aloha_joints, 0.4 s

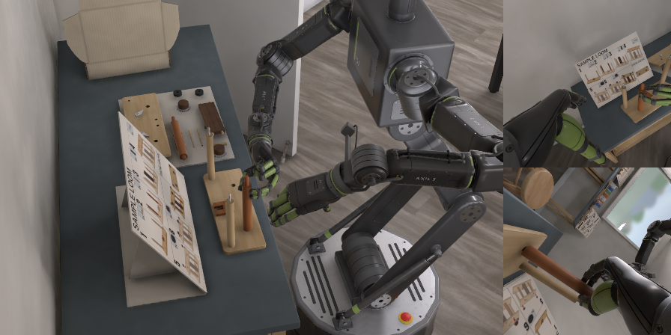R joints 46 15 -78 92 -44 7 1, 445 199 154, 74 67 -1, -67 74 -2, 18, tips 15 31 124, 24 64 125, 6 64 125, -10 42 56, -22 42 51. L joints 70 107 -61 114 110 -55 7, 376 424 299, 4 -27 -96, -99 8 -7, 96, tips 15 12 123, 21 -106 124, 4 -106 125, -13 -107 122, -28 -104 102. Torso joints 448. Base. Camera 684 1453 1410, -14 -72 -68, -98 20 0
[1.219, 1.859, -1.059, 1.997, 1.925, -0.954, 0.120, 1.00, 0.015, 0.012, 0.123, 0.021, -0.106, 0.124, 0.004, -0.106, 0.125, -0.013, -0.107, 0.122, -0.028, -0.104, 0.102, 0.803, 0.270, -1.368, 1.602, -0.776, 0.124, 0.025, 0.19, 0.015, 0.031, 0.124, 0.024, 0.064, 0.125, 0.006, 0.064, 0.125, -0.010, 0.042, 0.056, -0.022, 0.042, 0.051, 0.448, 0.000, 0.000, 0.000]

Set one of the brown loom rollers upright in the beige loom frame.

[1.219, 1.859, -1.059, 1.997, 1.925, -0.954, 0.120, 1.00, 0.015, 0.012, 0.123, 0.021, -0.106, 0.124, 0.004, -0.106, 0.125, -0.013, -0.107, 0.122, -0.028, -0.104, 0.102, 0.786, 0.267, -1.354, 1.591, -0.780, 0.138, 0.012, 0.04, 0.017, 0.051, 0.117, 0.022, 0.053, 0.122, 0.005, 0.054, 0.121, -0.010, 0.042, 0.057, -0.021, 0.041, 0.051, 0.448, 0.000, 0.000, 0.000]
